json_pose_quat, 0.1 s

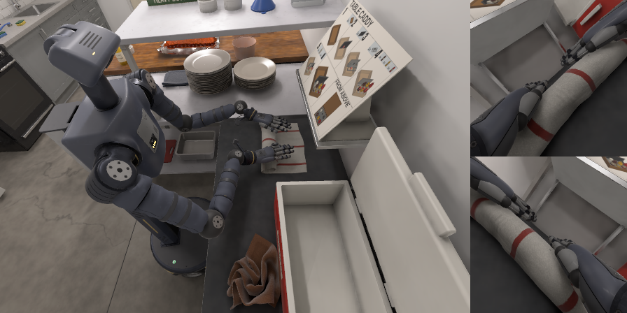R 587 45 0, 49 10 -87, 86 14 50, 29, tips 52 103 78, 26 139 102, 5 153 102, -18 145 97, -39 123 85. L 618 209 1, 41 -28 -87, -74 46 -49, 29, tips 50 -103 79, 26 -141 101, 5 -153 102, -18 -145 97, -40 -123 85. Base. Camera 407 -580 848, 0 62 -78, 99 -11 -9
{"right": {"position": [0.587, 0.045, 0.000], "rotation": [0.158, 0.622, 0.740, 0.202], "gripper": 0.029, "thumb": [0.052, 0.103, 0.078], "index": [0.026, 0.139, 0.102], "middle": [0.005, 0.153, 0.102], "ring": [-0.018, 0.145, 0.097], "little": [-0.039, 0.123, 0.085]}, "left": {"position": [0.618, 0.209, 0.001], "rotation": [0.117, -0.468, 0.846, -0.228], "gripper": 0.029, "thumb": [0.050, -0.103, 0.079], "index": [0.026, -0.141, 0.101], "middle": [0.005, -0.153, 0.102], "ring": [-0.018, -0.145, 0.097], "little": [-0.040, -0.123, 0.085]}, "base": [0.000, 0.000, 0.000]}

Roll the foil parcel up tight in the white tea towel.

{"right": {"position": [0.614, 0.037, -0.011], "rotation": [0.162, 0.622, 0.742, 0.192], "gripper": 0.034, "thumb": [0.054, 0.098, 0.083], "index": [0.027, 0.143, 0.097], "ring": [-0.018, 0.144, 0.098]}, "left": {"position": [0.644, 0.204, -0.010], "rotation": [0.118, -0.468, 0.848, -0.219], "gripper": 0.033, "thumb": [0.052, -0.101, 0.082], "index": [0.026, -0.144, 0.097]}}
